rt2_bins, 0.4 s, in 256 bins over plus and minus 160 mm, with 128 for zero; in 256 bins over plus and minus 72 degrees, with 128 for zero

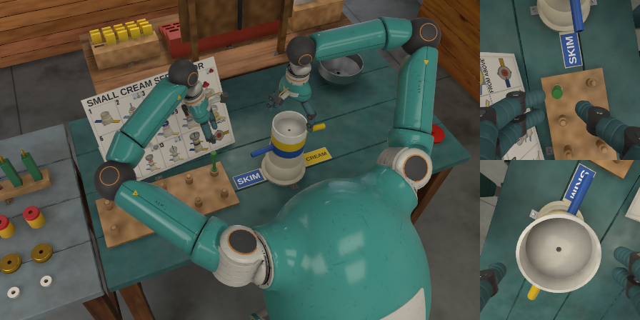R 396 -121 239, 0 -1 -100, 94 35 0, 110, tips 0 -65 145, 12 63 147, -12 62 147. L 476 93 209, -9 -24 -97, -94 35 0, 30, tips 0 24 146, 12 -23 146, -12 -23 147. Base. Camera -264 448 1174, 51 -31 -80, -50 -87 2

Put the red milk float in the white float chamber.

0 122 103 136 128 128 128 71 128 138 128 128 120 128 128 120 128 128 128 128 128 128 128 194 128 128 128 128 128 128 128 128 128 128 128 128
